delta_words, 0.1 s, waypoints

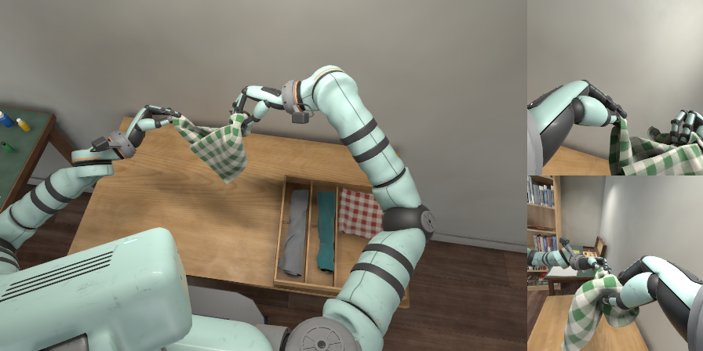R -34 566 421, -57 75 -32, -71 -26 66, 0, tips 13 30 106, 18 42 105, 4 42 106. L -170 605 461, 100 -8 3, 4 5 -100, 0, tips 10 -43 103, 18 -41 105, 1 -42 105. Base. Camera 985, 3 88 47, 100 -3 0

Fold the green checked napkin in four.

R right 3 down 9 away 5 tipaway 0t504534483i496478488m500488493 L left 3 up 11 away 5 tipnear 2 ccw 7 tipleft 1t506475486i497519489m503509494 B500501500
